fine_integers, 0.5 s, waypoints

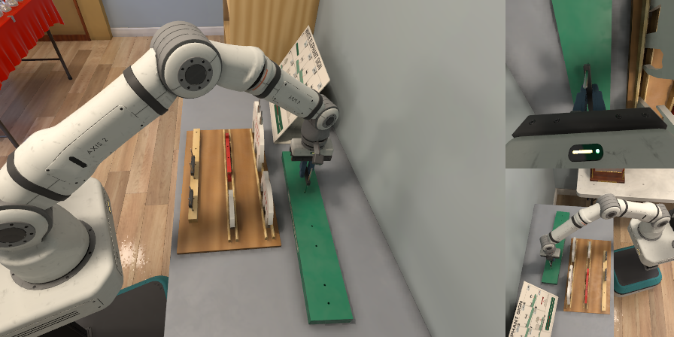R 719 14 78, 0 0 -100, -92 38 0, 9. Base. Camera 303 -446 732, 31 60 -73, 90 -43 3
71948,1422,7825,17460,-26111,-68,895,0,0,0

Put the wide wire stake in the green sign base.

71990,1425,7419,17457,-26112,-63,2,10,0,1
